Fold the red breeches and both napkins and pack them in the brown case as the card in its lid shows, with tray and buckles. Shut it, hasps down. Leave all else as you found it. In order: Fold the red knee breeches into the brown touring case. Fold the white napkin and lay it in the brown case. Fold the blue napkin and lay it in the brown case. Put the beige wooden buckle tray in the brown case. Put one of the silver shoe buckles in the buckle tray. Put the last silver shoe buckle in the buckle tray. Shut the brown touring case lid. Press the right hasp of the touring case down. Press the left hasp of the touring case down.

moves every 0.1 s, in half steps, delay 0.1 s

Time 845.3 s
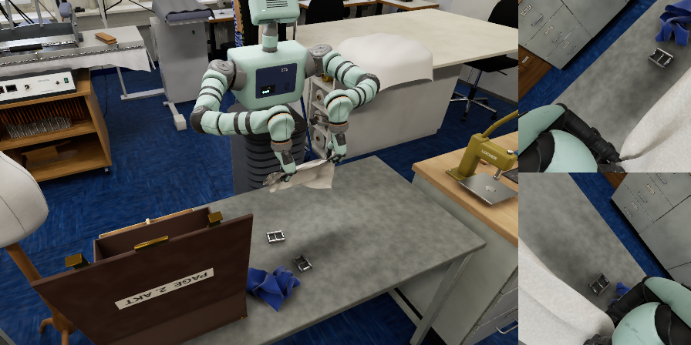C537 R514667465479591537543542420000t513529605i518541605m504540606e446633500 L556668488479591537457458580000t513470604i518459605m503459606e597627551

B507463495
B508456495
B509450494
B510445493
B511441492
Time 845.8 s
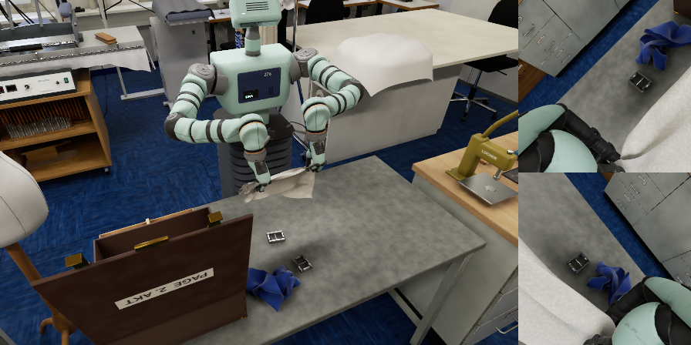C537 R492668452481591538541542419000t513529605i518541605m504540606e426633489 L534668474480591537459458581000t513470604i518459605m503459606e577627537

B511437491
B512434491
B512433491
B512432491
B512433491
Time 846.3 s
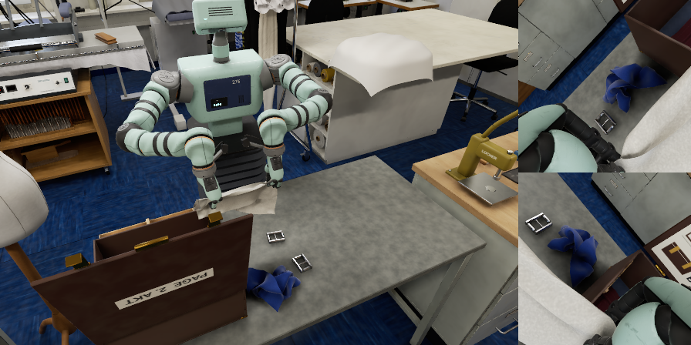C537 R456668433482591538539542418000t513529605i518541605m504540606e392633473 L499668454482591538461458582000t513470604i518459605m503459606e544627516

B512434491
B512436491
L503496505 B511440492
B510444493
B510449493
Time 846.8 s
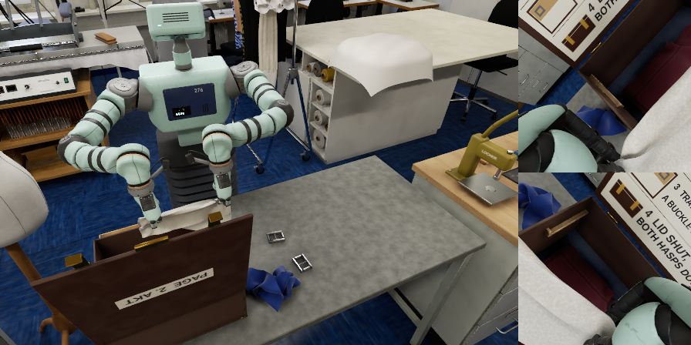C537 R418668416483591539536542417000t513529605i518541605m504540606e356633457 L463668435483591539464458583000t513470604i518459605m503459606e510627495

B509455494
B507462495
B505469496
B504476497
R505494507500500500500 B503484498
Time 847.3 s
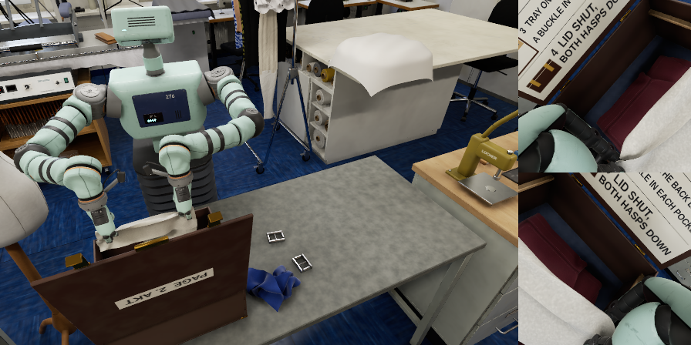C537 R394668405484591539534542416000t513529605i518541605m504540606e333633448 L438668423484591539466458584000t513470604i518459605m503459606e488627483

B502493499
hold
hold
hold
hold
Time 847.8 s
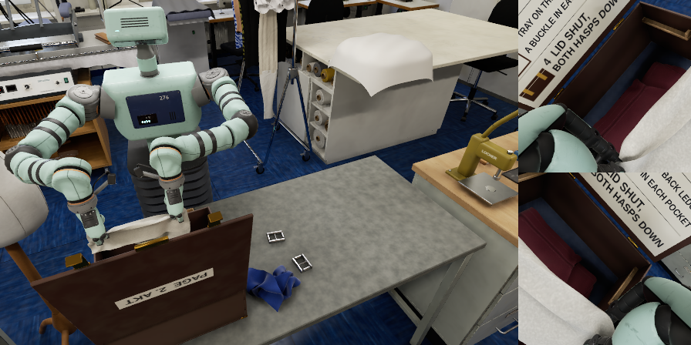C537 R390668403484591539534542416000t513529605i518541605m504540606e328633446 L435668421484591539466458584000t513470604i518459605m503459606e484627480

hold
hold
hold
hold
hold
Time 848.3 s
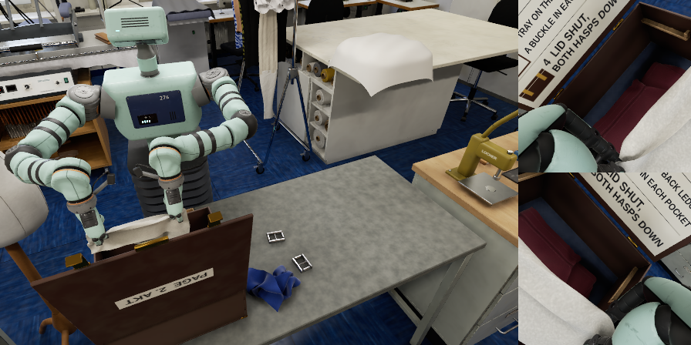C537 R390668403485591539534542416000t513529605i518541605m504540606e328633446 L434668421484591539466458584000t513470604i518459605m503459606e483627480

hold
hold
hold
hold
hold
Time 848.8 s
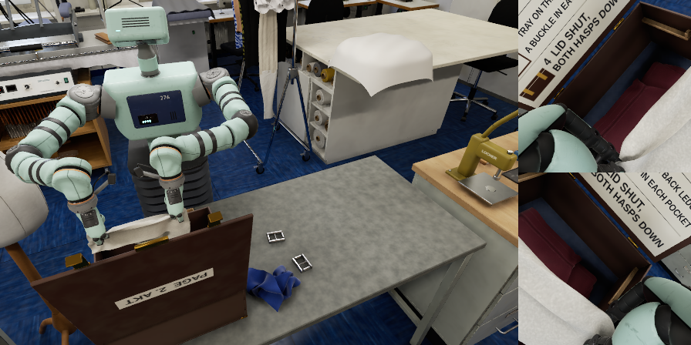C537 R390668403485591539534542416000t513529605i518541605m504540606e328633446 L435668421484591539466458584000t513470604i518459605m503459606e483627480

R519510507510498504500 L519512509510498504500
R539526511517498507500 L536526514517498507500
R547530510519498509500 L544532514521498510500
R543528511519496509500 L542530513519498509500
R527516509 L525518510511498504500
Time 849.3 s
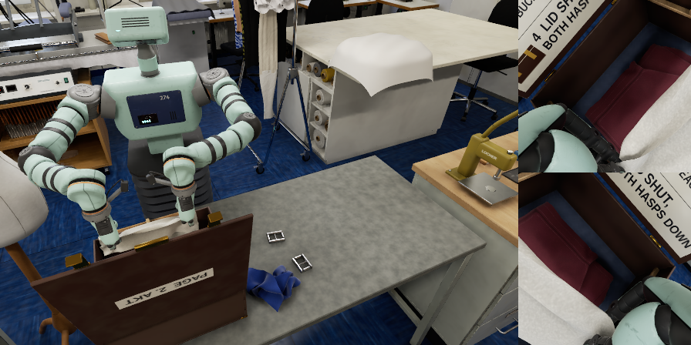C537 R398673405479584550532555423000t513529605i518541605m504540606e338634444 L442673424478584550468446577000t513470604i518459605m503459606e486630481

L507502507
R497496506500500500500
hold
hold
hold
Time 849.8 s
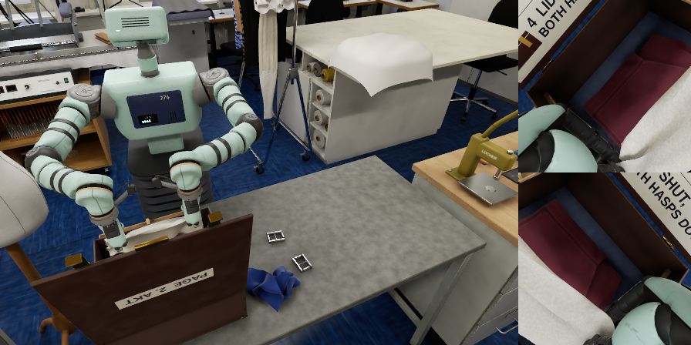C537 R399675406477582553532557425000t513529605i518541605m504540606e343634444 L443675425477582553468443575000t513470604i518459605m503459606e487631482

L502500502
R502506502e502504498 L502508502e498504498
R500522502e499512494 L500522502e503510494
R498538502e498524489 L500536502e506520491
R498548500e496532489 L500548500502500500500e508528491
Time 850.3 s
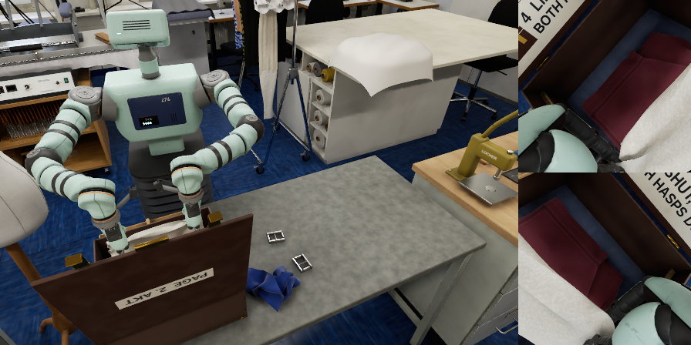C537 R400679406477582553532557425000t513529605i518541605m504540606e342635444 L444679425478582553468443575000t513470604i518459605m503459606e488632482

R500544500502500500500e496532487 L502544500e508528489
R500538502e496532487 L502540502e510532490
R499536504e494532487 L499536504e510530490
R501534504e494532487 L499534504e510528490
R499534504e495530485 L499534504e510528488
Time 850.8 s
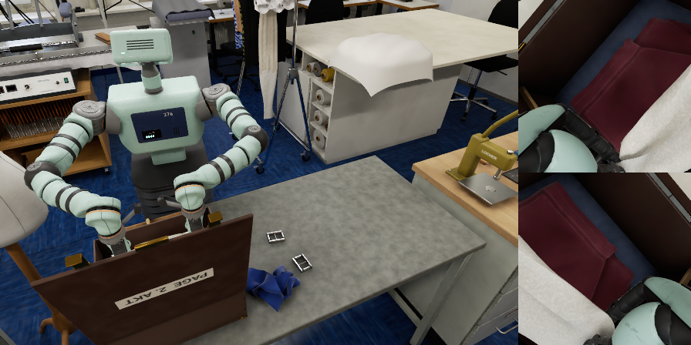C537 R400693405477581553532558425000t513529605i518541605m504540606e340644440 L444693424477582553468442575000t513470604i518459605m503459606e491640479

R500526502e493524484 L500528502e510524488
R500512502498500500500e494514487 L500512502e510512492
R499498504e497500493 L501498504498500500500e503496496
Re502494500
L499494506500500500500
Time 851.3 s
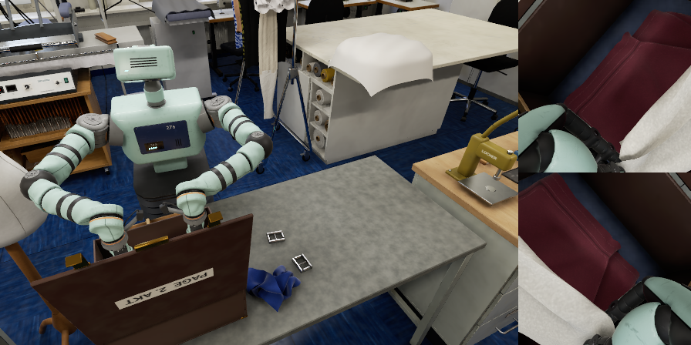C537 R400697405477582552532557425000t513529605i518541605m504540606e337649437 L444697424477582552468443575000t513470604i518459605m503459606e495643477

hold
hold
hold
hold
R500518502511500504500 L500520502511500506500
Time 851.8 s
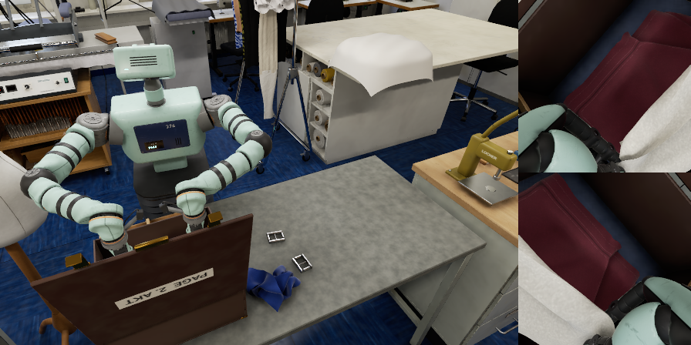C537 R400697405477582553532557425000t513529605i518541605m504540606e337648437 L444697424477582553468443575000t513470604i518459605m503459606e494643477

R498540500523500510500 L500540500523500510500
R501550496527500511500 L501548496527500511500
R501544496525500510500 L503546496525500510500
R498526500515500507500 L500526500515500507500
L499506504
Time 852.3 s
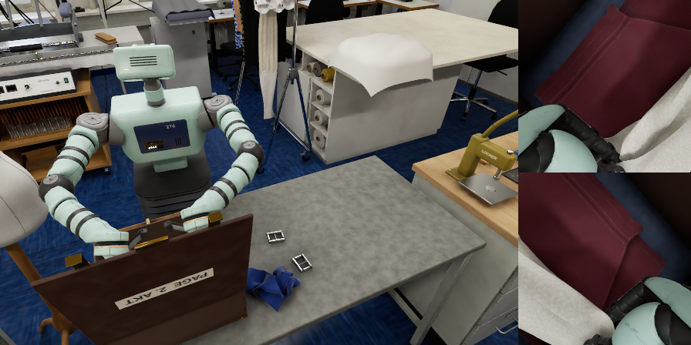C537 R399708405471567568527574438000t513529605i518541605m504540606e347653437 L444708424471567568473426562000t513470604i518459605m503459606e488651474

hold
R499496506
hold
hold
hold
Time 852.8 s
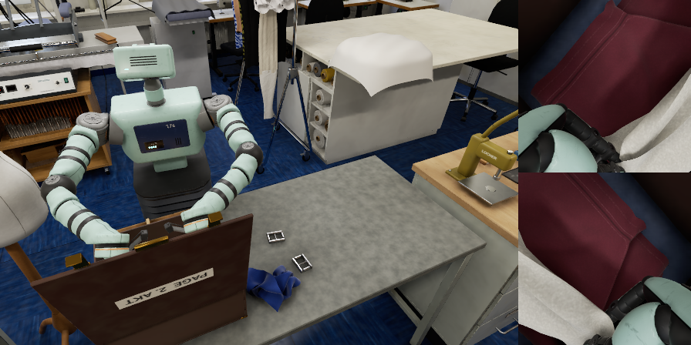C537 R399708405471567568526574439000t513529605i518541605m504540606e349654437 L443708424471567568474426561000t513470604i518459605m503459606e487652474

R500498502 L500498502
hold
hold
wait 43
R500502502 L500502502
R500508502 L500508500
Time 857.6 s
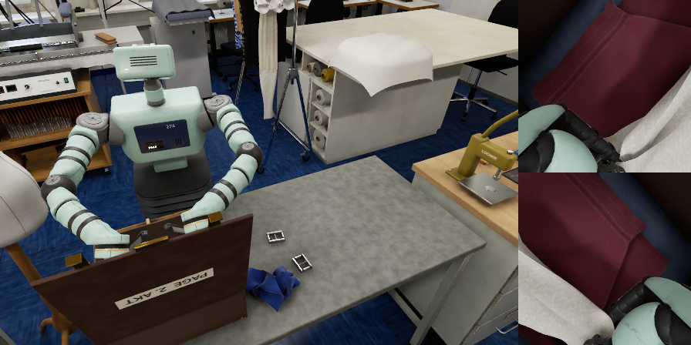C537 R399708405471567568526574439000t513529605i518541605m504540606e349654437 L443708424471567568474426561000t513470604i518460605m503459606e487652474

R502514498 L502514498
R503518494 L503518496
R506518491498500500500 L506520491498500500500
R508518487496500499500 L509518485496500499500
R510516479496500499500 L510516479494500499500
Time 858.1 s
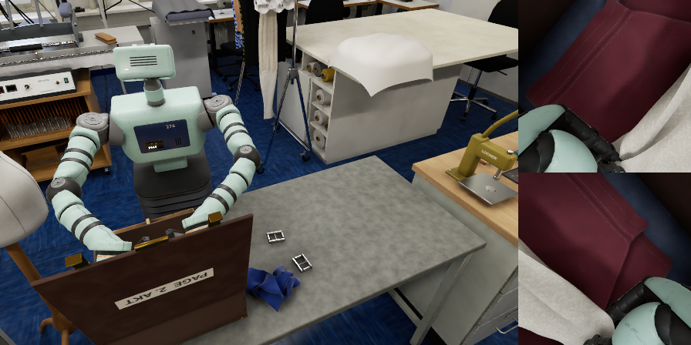C537 R400713403471567568527574439000t513529605i518541605m504539606e352657438 L444713422471567568474426562000t513470604i518460605m503459606e484655473

R510514475494500499500 L510514475494500497500
R510512477490500496500 L510512475490500496500
R510512477487498496500 L510512477487500496500
R510510477485498495500 L510512479485500493500
R508508479483500493500 L510510477485500493500
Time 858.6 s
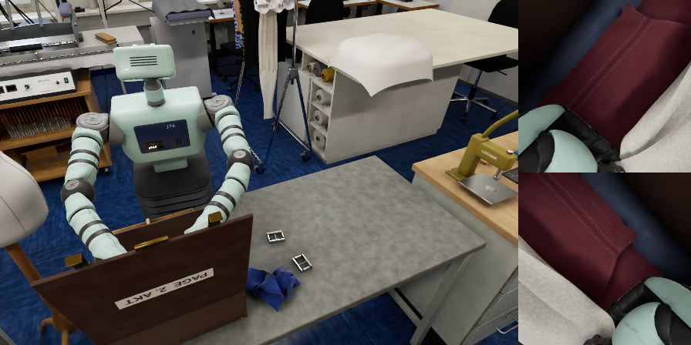C537 R403718396472572564528570434000t513529605i518541605m504540606e361659439 L447718414472572563472431567000t513470604i518460605m503459606e479658472

R510508479483500493500 L510508477485500493500
R508506479483500493500 L510506479483500493500
R510506479483500493500 L510506479483500493500
R509506481485500493500 L509504481485500493500
R507504485487500494500 L509504485487500494500
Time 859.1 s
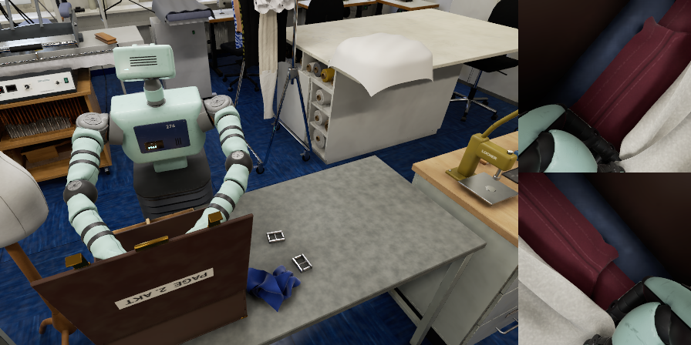C537 R406722388477582552533557424000t513529605i518541605m504540606e362660439 L450722407478582552468443576000t513470604i518460605m503459606e478659472

R504500489487500494500 L506502487487500496500
R503500492490500496500 L506500491489500496500
R503500496494500497500 L505498495
R502496500496500497500 L502498500496500499500
hold
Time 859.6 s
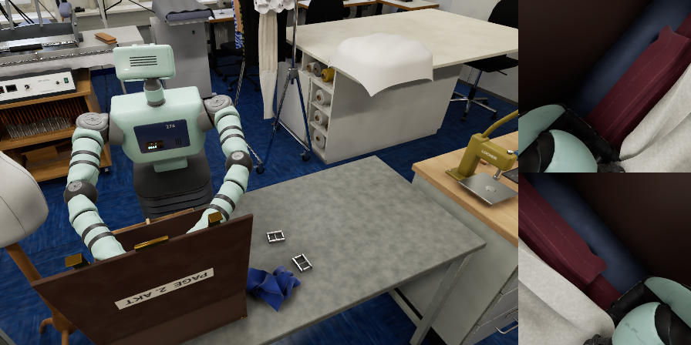C537 R408723384481588544535548420000t513529605i518541605m504540606e361661440 L452723402481588544466452581000t513470604i518460605m503459606e478659472

R497496504 L499496504
hold
hold
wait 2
R497496508 L499496506
R496494510 L499494508
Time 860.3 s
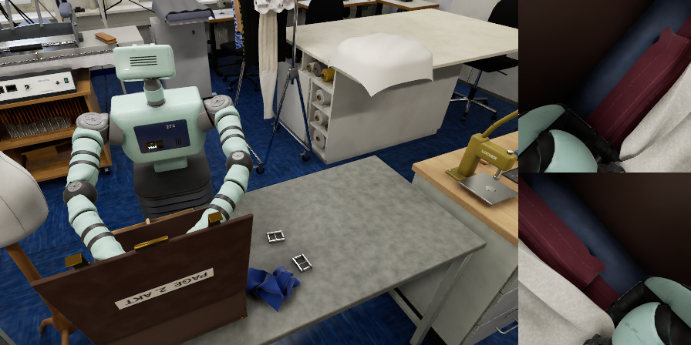C537 R408723383481588544535547419000t513529605i518541605m504540606e361661439 L452723402481588543466453581000t513470604i518460605m503459606e478659472

hold
hold
hold
hold
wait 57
R497484508496502499500 L499486508498500498500
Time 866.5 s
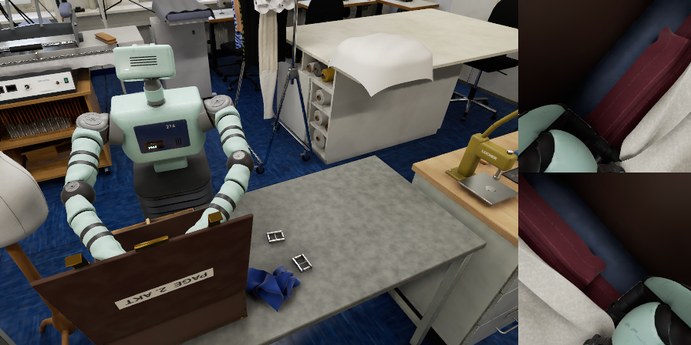C537 R408723384481588544535547419000t513529605i518541605m504540606e360661439 L452723403481588543466453581000t513470604i518460605m503459606e479659472

R496472513494502499500 L496474513496500497500
R492460521492500497500 L495458519492500497500
R492446525490500496500 L494446523490500496500i496525485
R489434529489500496500 L491436527489500496500
R489428529489500494500 L489430529489498496500
